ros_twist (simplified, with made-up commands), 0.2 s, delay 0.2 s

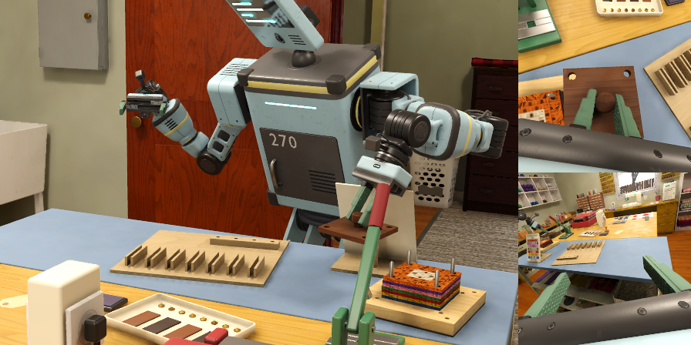R 257 -479 261, 77 62 -17, 63 -78 1, 110. L 590 468 163, 51 -21 -84, -33 -94 3, 26. Base. Camera 1864 1159 548, -79 -58 -20, -60 80 2

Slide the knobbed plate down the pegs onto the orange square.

right_twist: {linear: {x: 0.000, y: 0.000, z: 0.000}, angular: {x: 0.00, y: 0.00, z: 0.00}}
right_gripper: {position: 0.110}
left_twist: {linear: {x: -0.035, y: 0.222, z: -0.032}, angular: {x: 0.03, y: -0.02, z: 0.22}}
left_gripper: {position: 0.000}
cmd_vel: {linear: {x: 0.000, y: 0.000}, angular: {z: 0.00}}
